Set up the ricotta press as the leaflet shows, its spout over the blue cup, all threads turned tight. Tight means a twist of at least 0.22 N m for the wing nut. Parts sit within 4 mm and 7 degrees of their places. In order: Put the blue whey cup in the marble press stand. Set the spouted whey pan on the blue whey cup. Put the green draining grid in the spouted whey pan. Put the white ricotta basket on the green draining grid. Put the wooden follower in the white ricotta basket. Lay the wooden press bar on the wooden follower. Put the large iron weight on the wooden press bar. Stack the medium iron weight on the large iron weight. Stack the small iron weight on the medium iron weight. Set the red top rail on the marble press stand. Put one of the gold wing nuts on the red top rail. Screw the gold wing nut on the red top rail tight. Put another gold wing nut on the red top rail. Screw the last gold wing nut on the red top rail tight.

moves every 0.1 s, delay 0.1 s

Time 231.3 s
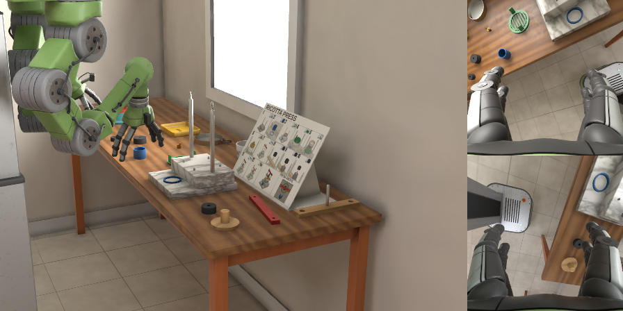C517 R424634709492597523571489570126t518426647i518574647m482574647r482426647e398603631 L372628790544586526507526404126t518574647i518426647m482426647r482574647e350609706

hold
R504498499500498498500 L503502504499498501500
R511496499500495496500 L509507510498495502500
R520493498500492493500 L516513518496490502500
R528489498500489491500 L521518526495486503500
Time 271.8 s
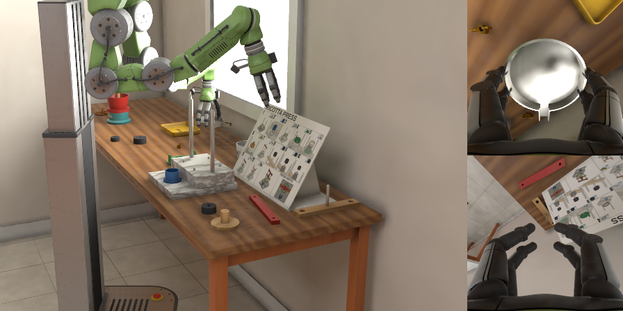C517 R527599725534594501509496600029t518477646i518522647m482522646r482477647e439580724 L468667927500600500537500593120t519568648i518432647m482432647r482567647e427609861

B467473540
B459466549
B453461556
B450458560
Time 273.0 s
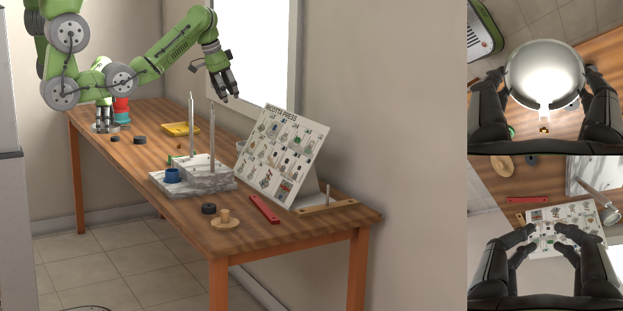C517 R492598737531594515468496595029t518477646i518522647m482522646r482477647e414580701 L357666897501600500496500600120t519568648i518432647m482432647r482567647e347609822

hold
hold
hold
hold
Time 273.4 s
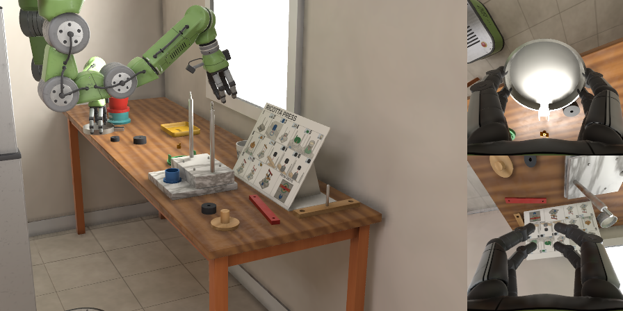C517 R491599738530594515466496594029t518477646i518522647m482522646r482477647e413580700 L353667896500600500495500600120t519568647i518432647m482432647r482567647e344609819

hold
hold
hold
hold
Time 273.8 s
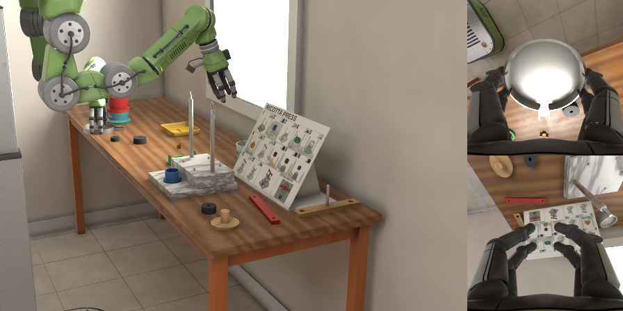C517 R491598738531594515466496594029t518477646i518522647m482522646r482477647e412580700 L352667895500600500495500600120t519568647i518432647m482432647r482567647e344609819

hold
L500499500
L502498496501497499500
L509497489502490499500
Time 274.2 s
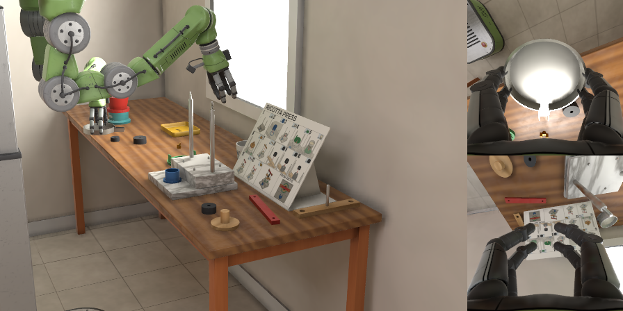C517 R491599738530594515466496594029t518477646i518522647m482522646r482477647e413580700 L353667896500600500495500600120t519568647i518432647m482432647r482567647e344609819

L518498482503483498500
L527498477504475496500
L533498473505470494500
L536498471504467493500
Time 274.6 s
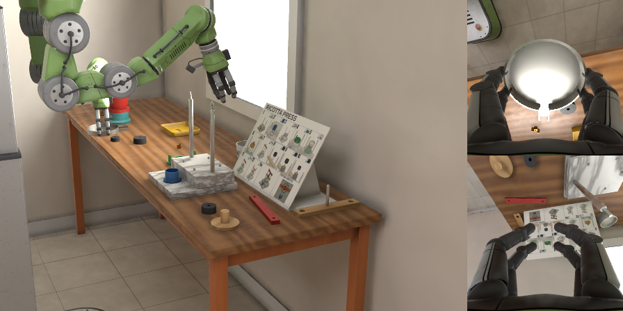C517 R491598738531594515466496594029t518477646i518522647m482522646r482477647e413580700 L360667890503600504472497596120t519568647i518432647m482432647r482567647e345612812

L537498471503466492500
L536498471503466492500
L536498471502466491500
L536498471501466490500
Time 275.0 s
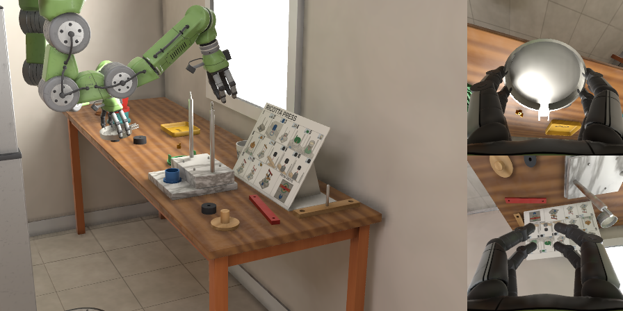C517 R491599738531594515466496594029t518477646i518522647m482522646r482477647e413580700 L375666879508599513430496571120t519568647i518432647m482432647r482567647e346615798

L537497472501466489500
L536497473500466489500
L536496473499467488500
L537496474497467488500t499475504i501537504m501541503r501460503
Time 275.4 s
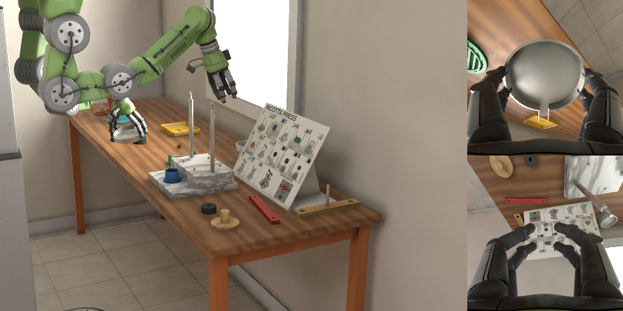C517 R491599738531594515466496594029t518477646i518522647m482522646r482477647e413580700 L391665867514597521405507529120t519568647i518432647m482432647r482567647e346616787

L536496475496467488500
L535494477494468488500
L532493475492468489500
L529492469491467491500
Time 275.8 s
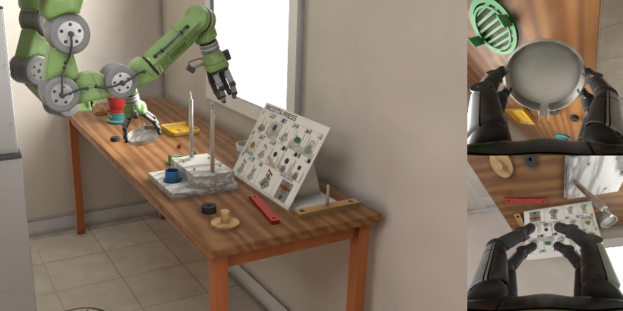C517 R491599738531594515466496594029t518477646i518522647m482522646r482477647e413580700 L406664857519595524404523482120t519568648i518432647m482432647r482567647e346615783

L526493461490467493500
L523493455489467495500e503496495
L521493451489467496500
L520493449489468497500
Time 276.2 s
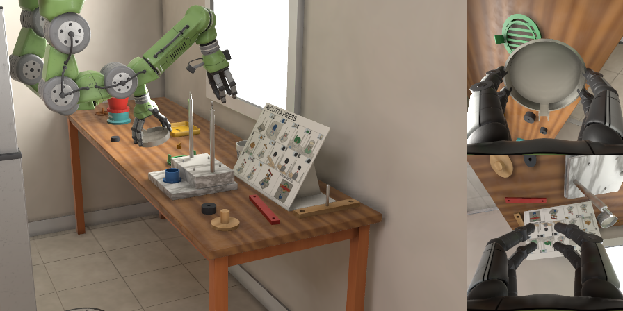C517 R491599738531594515466496594029t518477646i518522647m482522646r482477647e413580700 L418661842518596520427526437120t519568648i518432647m482432647r482567647e347613781

L517494447490469498500
L515495446490469500500
L514495446491469501500
L514495446491470501500
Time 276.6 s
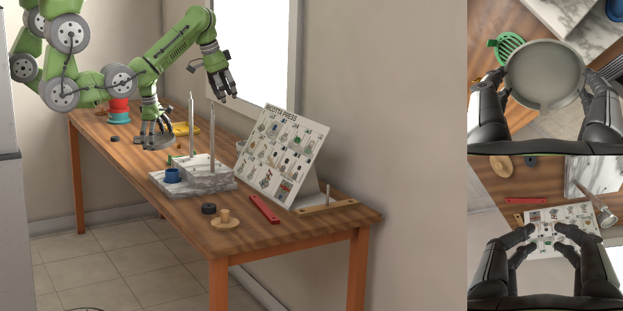C517 R491599738531594515466496594029t518477646i518522647m482522646r482477647e413580700 L425659820513598514464517408120t519568648i518432647m482432647r482567647e348609779

L514495445491470501500
L513495445492470502500
L513495447493471503500
L513496451494473503500e519490496
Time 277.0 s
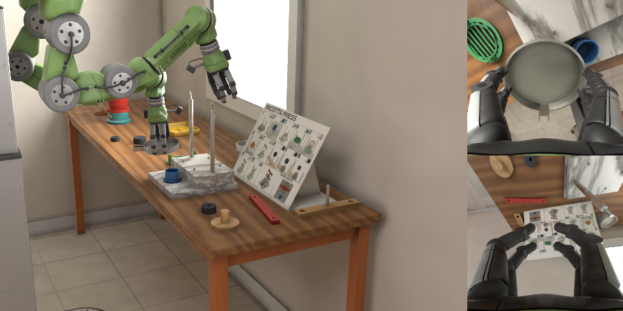C517 R491599738531594515466496594029t518477646i518522647m482522646r482477647e413580700 L431657798506600507507507400120t519568648i518432647m482432647r482567647e352604777

L514497460495477503500e521493496
L516500473496483502500
L518503486497488501500
L516505496498494501500
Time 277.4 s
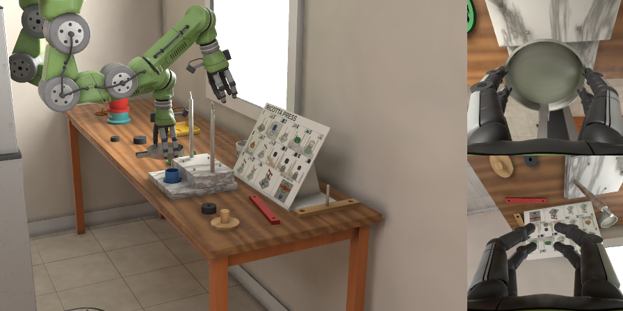C517 R491599738531594515466496594029t518477646i518522647m482522646r482477647e413580700 L437657781501600502539502408120t519568648i518432647m482432647r482567647e360601775

L512503501
L506502503
hold
hold
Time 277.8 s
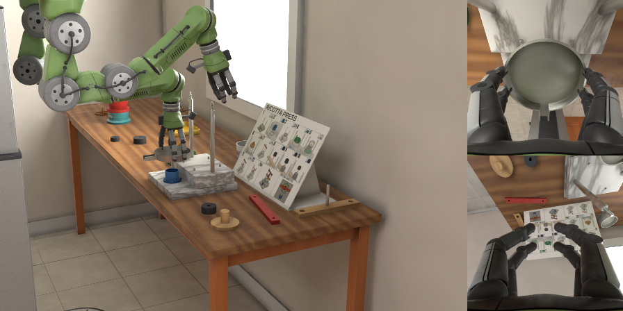C517 R491599738530594515466496594029t518477646i518522647m482522646r482477647e412580700 L443659780499600500544501410120t519568648i518432647m482432647r482567647e366600776

hold
hold
L500499500
hold
